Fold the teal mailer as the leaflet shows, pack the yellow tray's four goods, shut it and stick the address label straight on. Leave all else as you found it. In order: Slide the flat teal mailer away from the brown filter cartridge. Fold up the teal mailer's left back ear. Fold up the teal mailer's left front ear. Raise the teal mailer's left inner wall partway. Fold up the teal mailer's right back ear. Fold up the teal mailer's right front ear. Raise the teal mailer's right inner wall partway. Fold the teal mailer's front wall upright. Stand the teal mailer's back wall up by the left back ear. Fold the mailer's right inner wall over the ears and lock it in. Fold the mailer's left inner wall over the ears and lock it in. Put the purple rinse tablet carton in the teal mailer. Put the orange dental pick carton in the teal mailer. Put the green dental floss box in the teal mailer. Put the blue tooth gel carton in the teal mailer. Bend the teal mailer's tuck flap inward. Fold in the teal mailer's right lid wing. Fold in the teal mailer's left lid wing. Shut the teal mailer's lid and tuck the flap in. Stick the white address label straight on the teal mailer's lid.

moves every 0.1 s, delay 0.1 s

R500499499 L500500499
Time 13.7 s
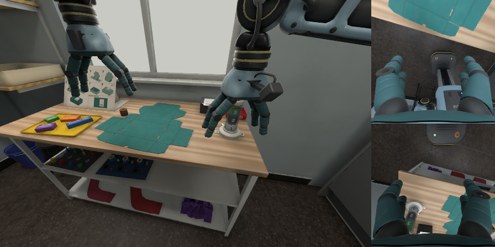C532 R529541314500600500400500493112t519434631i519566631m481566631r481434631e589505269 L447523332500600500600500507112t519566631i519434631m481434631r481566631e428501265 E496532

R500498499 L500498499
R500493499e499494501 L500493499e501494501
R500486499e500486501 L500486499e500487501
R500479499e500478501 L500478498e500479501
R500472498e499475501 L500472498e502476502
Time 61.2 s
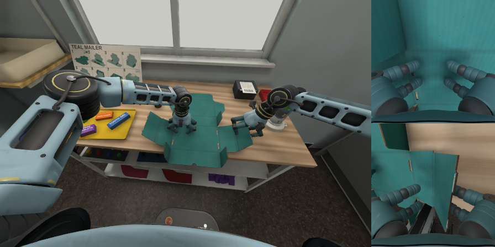C550 R557610332468595503594532492040t519472612i519528612m481528612r481473612e616544268 L495629346500600500600500491039t519527612i519473612m481472612r481528612e434546311 E506550

R455473504501500509500e490491513 Lr500505502
R452479505501500508500i500499499
R450486505500500506500
R454493504 Lm500496502
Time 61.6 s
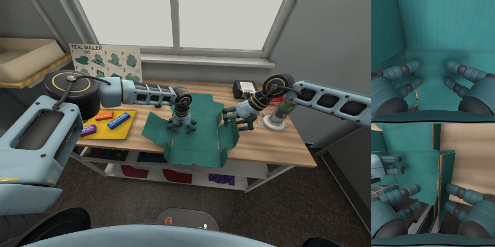C550 R542600333459591504591541493039t519472612i519527612m481527612r481473612e612542274 L495629346500600500600500491039t519527612i519473612m481472612r481528612e434546311 E506550

R483498501499500497500
R515498499499500490500
R534489497499500485500
R533479498499500482500i500501501
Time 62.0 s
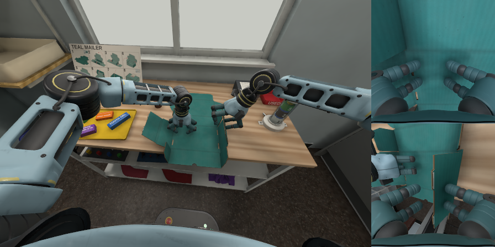C550 R538599333463593503593537492038t519472612i519527611m481527612r481473612e610540276 L495629346500600500600500491039t519527612i519473612m481472612r481528612e434546310 E506550

R516472499499500480500e487473506
R496472500499500479500
R474481499500500481500
R461494494503501484500
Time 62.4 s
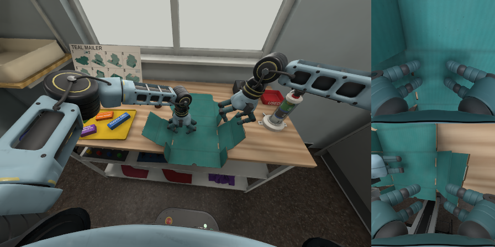C550 R543591333485599502599515492039t519472612i519528612m481527612r481473612e603531280 L495629346500600500600500491039t519527612i519473612m481472612r481528612e434546311 E506550

R462506483510501488500 Li500497502
R471514472517501492500
R479518464521500496500
R482519461522500498500
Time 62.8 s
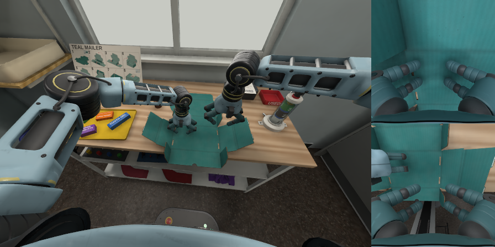C550 R532592327500599515600502491039t519472612i519528612m481527612r481473612e598526282 L496629346500600500600500491039t519527612i519473612m481472612r481528612e434546310 E506550

R482519460521500498500e493488498
R481520460521500497500
R481521461521500497500
R481523463521500497500
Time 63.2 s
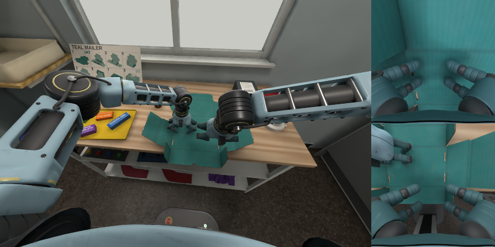C550 R525599314503591541600500492039t519472612i519528612m481527612r481473612e593522283 L495629346500600500600500491039t519527612i519473612m481472612r481528612e434546311 E506550

R480529469520500498500
R478537475518500499500
R476547483516500499500
R475551488514500500500 Lt500503501m500497502
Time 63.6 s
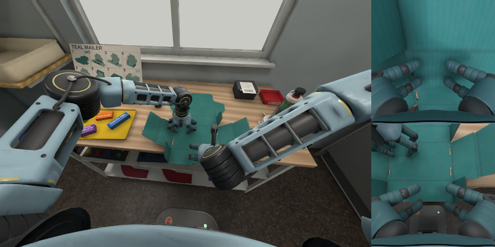C550 R519609304506579561600499492039t519472612i519528612m481527612r481473612e573526294 L495629346500600500600500491039t519527612i519473612m481472612r481528612e434546311 E506550

R482538493509500500500
R490520496
Li500496502
hold
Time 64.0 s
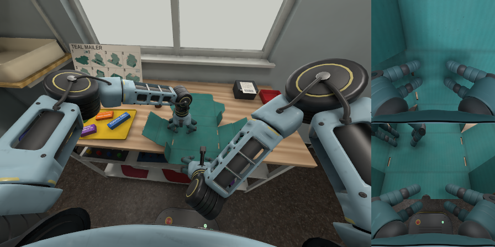C550 R513621301506572569600500491039t519472612i519528612m481527612r481473612e560535298 L496629346500600500600500491039t519528612i519473612m481472612r481528612e435546311 E506550

hold
R499510501502500500500
R499520500504500500500
R499528500506500500500
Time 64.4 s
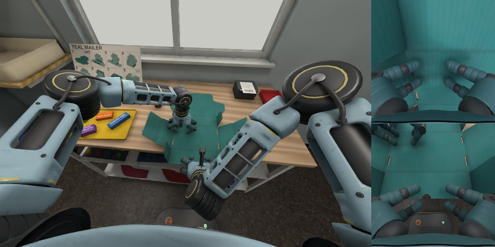C550 R513623301506571570600500492039t519472612i519528612m481527612r481473612e557538299 L495629346500600500600500491039t519528612i519473612m481472612r481528612e434546311 E506550

R499528501506500500500
R499520505 Lr500504502
R500508510
R501493511499500500500
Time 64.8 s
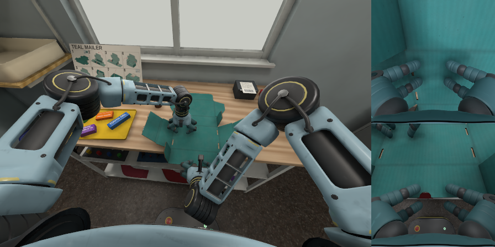C550 R513631302506567574600500491039t519472612i519528612m481527612r481473612e553544299 L496629346500600500600500491039t519528612i519473612m481472612r481528612e434546311 E506550

R501482509498500500500e512481498
R501475507e514475497
R501473508
R501474513499500500500
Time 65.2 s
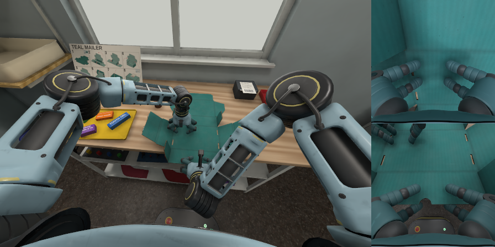C550 R513625305506568573600500492039t519472612i519528612m481527612r481473612e557537298 L496629346500600500600500491039t519528612i519473612m481472612r481528612e434546311 E506550

R502478518498501500500
R502488523492501500500
R502499525485500501500r500499501
R502506522480500502500
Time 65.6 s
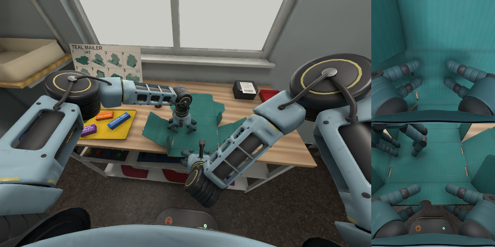C550 R513619311507572569600500491039t519472612i519528612m481527611r481473611e565531297 L496629346500600500600500491039t519528612i519473612m481472612r481528612e435546311 E506550

R502509518478500503500
R501509513477500503500m500501501
R501509511476500503500
R500510510476500503500
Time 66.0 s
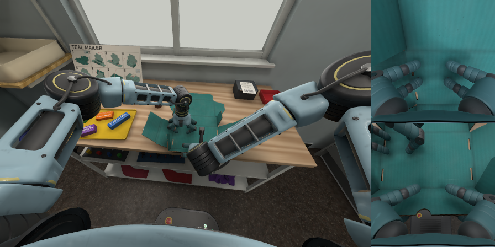C550 R514622315505587548600499491039t519472612i519528612m481527612r481472612e574531295 L495629346500600500600500491039t519528612i519473612m481472612r481528612e434546311 E506550

R500510510476500503500
R500511509476500503500
R500510508477500503500
R500511505478500503500
